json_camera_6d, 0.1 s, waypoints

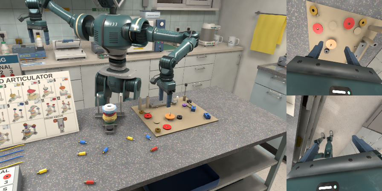R -620 -323 1243, -3 90 43, -92 -20 35, 110. L 111 31 1078, -3 90 43, -40 -41 82, 69. Base. Camera 600, 3 -90 -43
{"right": {"position": [-0.620, -0.323, 1.243], "rotation": [-0.398, 0.380, -0.835, -0.917, -0.195, 0.348], "gripper": 0.110}, "left": {"position": [0.111, 0.031, 1.078], "rotation": [-0.917, 0.152, -0.370, -0.399, -0.407, 0.822], "gripper": 0.069}, "base": [0.000, 0.000, 0.000]}

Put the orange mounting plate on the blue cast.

{"right": {"position": [-0.620, -0.323, 1.243], "rotation": [-0.398, 0.380, -0.835, -0.917, -0.196, 0.348], "gripper": 0.110}, "left": {"position": [0.144, 0.067, 1.102], "rotation": [-0.912, 0.158, -0.379, -0.410, -0.405, 0.817], "gripper": 0.069}, "base": [0.000, -0.001, 0.000]}
